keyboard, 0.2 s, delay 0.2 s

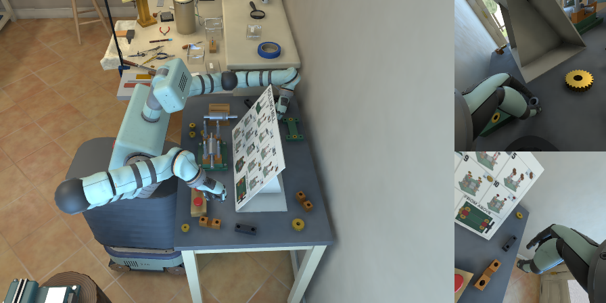R -39 932 611, 0 100 0, 97 0 -23, 17, tips 13 19 104, 13 60 106, 5 37 62. L 214 1101 1163, -34 94 -1, -4 0 100, 7, tips 13 -26 104, 13 -53 105, 6 -37 56. Base. Camera 1113, 0 75 66, 100 0 0

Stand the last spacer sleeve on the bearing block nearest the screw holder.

R> x1 L> d5 r34 s14 i2 q1 l2 x7
